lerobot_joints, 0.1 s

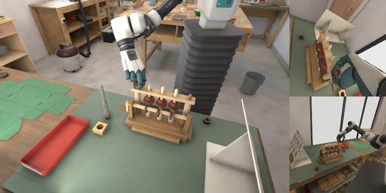R joints 24 49 88 65 -80 -27, 504 -464 233, 0 -1 -100, 89 46 -1, 26, tips 15 28 124, 24 68 125, 7 70 125, -9 40 58, -21 40 53. Torso joints 447. Base. Camera 1037 -431 607, -76 0 -65, -1 100 1
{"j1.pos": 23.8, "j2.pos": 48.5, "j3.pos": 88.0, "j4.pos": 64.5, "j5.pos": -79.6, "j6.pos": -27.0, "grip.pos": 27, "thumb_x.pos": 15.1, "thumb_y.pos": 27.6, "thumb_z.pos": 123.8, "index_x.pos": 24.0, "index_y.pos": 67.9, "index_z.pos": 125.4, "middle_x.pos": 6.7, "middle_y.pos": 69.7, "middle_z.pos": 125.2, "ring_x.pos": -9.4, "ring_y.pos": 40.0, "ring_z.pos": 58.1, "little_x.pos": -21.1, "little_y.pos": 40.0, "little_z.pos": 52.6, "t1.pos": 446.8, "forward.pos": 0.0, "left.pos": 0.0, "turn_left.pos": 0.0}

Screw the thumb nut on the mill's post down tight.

{"j1.pos": 16.9, "j2.pos": 47.1, "j3.pos": 97.8, "j4.pos": 46.7, "j5.pos": -75.0, "j6.pos": 3.3, "grip.pos": 12, "thumb_x.pos": 15.1, "thumb_y.pos": 38.6, "thumb_z.pos": 120.8, "index_x.pos": 23.0, "index_y.pos": 61.9, "index_z.pos": 123.4, "middle_x.pos": 5.7, "middle_y.pos": 63.7, "middle_z.pos": 123.2, "ring_x.pos": -10.4, "ring_y.pos": 40.9, "ring_z.pos": 56.9, "little_x.pos": -21.1, "little_y.pos": 41.0, "little_z.pos": 51.6, "t1.pos": 446.9, "forward.pos": -0.1, "left.pos": 0.0, "turn_left.pos": 0.0}
